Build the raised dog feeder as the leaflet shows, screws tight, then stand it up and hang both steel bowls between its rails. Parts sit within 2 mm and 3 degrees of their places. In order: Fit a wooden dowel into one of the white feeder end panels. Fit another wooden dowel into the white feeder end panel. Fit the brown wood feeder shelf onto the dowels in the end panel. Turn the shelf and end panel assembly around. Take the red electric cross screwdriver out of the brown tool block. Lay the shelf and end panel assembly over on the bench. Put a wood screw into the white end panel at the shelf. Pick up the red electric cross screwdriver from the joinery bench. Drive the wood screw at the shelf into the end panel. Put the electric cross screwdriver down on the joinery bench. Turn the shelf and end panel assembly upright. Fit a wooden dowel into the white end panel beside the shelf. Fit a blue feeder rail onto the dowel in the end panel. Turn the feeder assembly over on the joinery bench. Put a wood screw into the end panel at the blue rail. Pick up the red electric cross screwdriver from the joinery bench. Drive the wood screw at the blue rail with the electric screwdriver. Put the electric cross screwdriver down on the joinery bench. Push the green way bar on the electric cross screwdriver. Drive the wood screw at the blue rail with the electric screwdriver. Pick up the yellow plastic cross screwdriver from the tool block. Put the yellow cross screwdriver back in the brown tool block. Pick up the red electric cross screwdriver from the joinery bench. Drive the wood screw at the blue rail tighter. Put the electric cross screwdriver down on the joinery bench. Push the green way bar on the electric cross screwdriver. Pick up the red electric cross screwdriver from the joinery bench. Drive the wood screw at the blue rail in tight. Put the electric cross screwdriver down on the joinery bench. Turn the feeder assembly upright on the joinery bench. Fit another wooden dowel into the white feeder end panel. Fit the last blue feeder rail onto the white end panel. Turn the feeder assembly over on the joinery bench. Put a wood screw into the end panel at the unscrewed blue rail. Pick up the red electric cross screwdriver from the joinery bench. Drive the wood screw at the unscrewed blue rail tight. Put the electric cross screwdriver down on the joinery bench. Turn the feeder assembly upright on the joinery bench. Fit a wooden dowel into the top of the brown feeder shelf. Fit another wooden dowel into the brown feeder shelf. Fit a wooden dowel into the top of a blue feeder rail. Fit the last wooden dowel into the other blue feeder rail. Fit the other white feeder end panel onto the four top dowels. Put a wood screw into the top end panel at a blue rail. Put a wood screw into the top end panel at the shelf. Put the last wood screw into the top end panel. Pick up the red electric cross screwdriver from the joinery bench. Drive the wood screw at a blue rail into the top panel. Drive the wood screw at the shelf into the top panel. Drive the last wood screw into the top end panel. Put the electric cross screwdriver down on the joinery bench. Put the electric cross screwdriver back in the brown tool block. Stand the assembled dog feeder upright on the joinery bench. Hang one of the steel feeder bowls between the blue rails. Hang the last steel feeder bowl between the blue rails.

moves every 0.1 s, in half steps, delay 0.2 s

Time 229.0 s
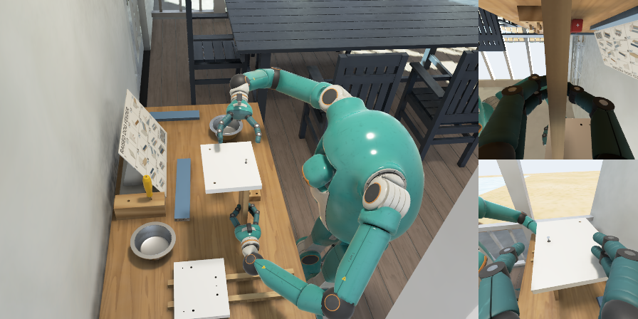C543 R504717516500531405400497499104t500438646i512560647m488560647e544728628 L512785494486499599401495486011t500514645i512485646m488486646e575763391

R461536586545500504500t500507500i500488500m500489500
R471568569547500503500t500508500i500490500m500490500
R480598554548500502500t500508500i500495500m500495500
R486614545549500499500t500509500i500497500m500496500
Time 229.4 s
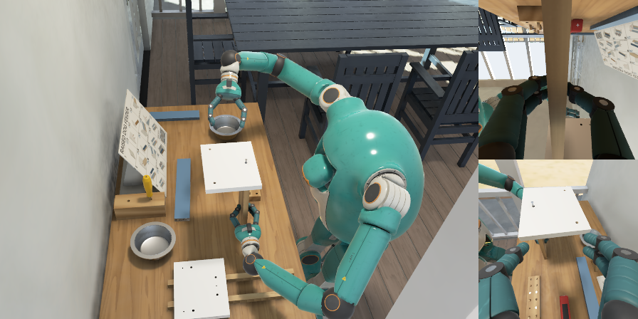C543 R493721539496562422400491498080t500447646i512544647m488544647e546715631 L512785494486499599401495486011t500514645i512485646m488486646e575763391

R488616544550500498500t500509500
R486616542550500498500i500492499m500492499
R486616542549500499500t500499500i500499500m500499500
R486616542549502499500t500505499i500496500m500497500
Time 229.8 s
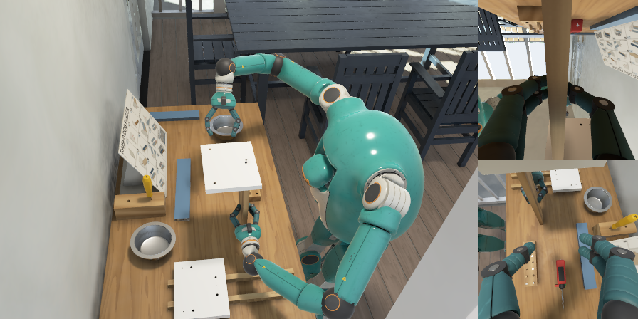C543 R490743549497584445400493495067t500456646i512540647m488540647e544716630 L512785494486499599401495486011t500514645i512485646m488486646e575763391

R488616544550502498500t500501499i500503500m500503500
R486614542549500499500
R486614542549500499500
R489598535542500499500
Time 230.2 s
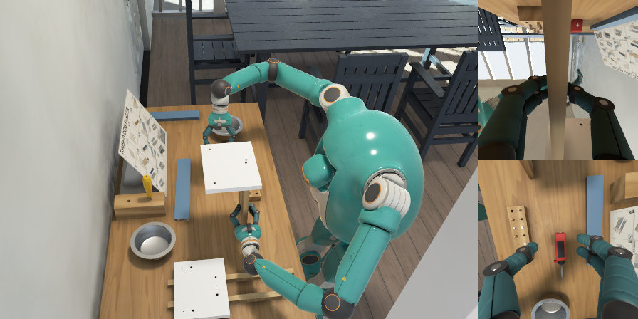C543 R487769559498598479400496494059t500460645i512536647m488537647e539721625 L512785494486499599401495486011t500514645i512485646m488486646e575763391

R491580529534500500500
R494556519524500499500
R498532511514500499500
R499516506
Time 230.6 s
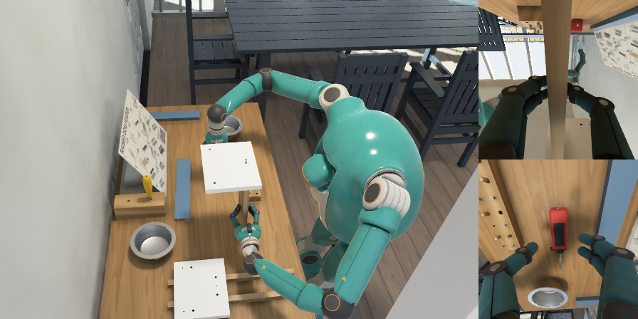C543 R484791567499600510400500493062t500459645i512539646m488539646e534728618 L512785494486499599401495486011t500514645i512485646m488486646e575763391

R500508503503500500500
hold
hold
hold
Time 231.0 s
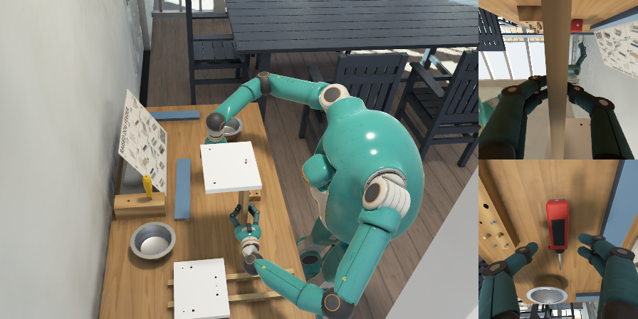C543 R484796569499599517400501493062t500459645i512539646m488539646e533730616 L512785494486499599401495486011t500514645i512485646m488486646e575763391

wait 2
R501514502
R501530504
R499552508
R498564511501500502500
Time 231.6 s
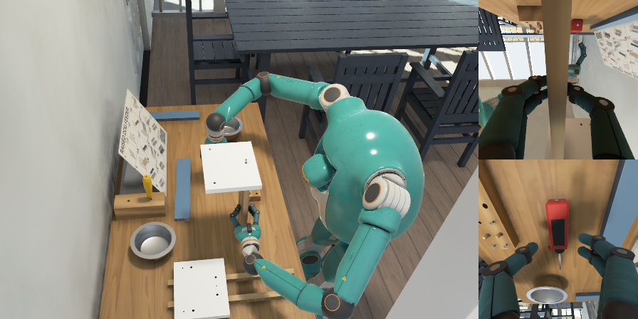C543 R484797569499599517400500493062t500459645i512539646m488539646e533730616 L512785494486499599401495486011t500514645i512485646m488486646e575763391

R499562508
R499550508
R499532506
R501516502
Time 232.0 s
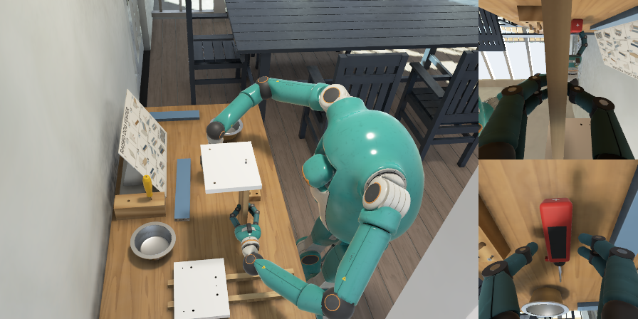C543 R483809571499599517400500493062t500459645i512539646m488539646e534736615 L512785494486499599401495486011t500514645i512485646m488486646e575763391

hold
hold
hold
Rt500505500i500495500m500495500
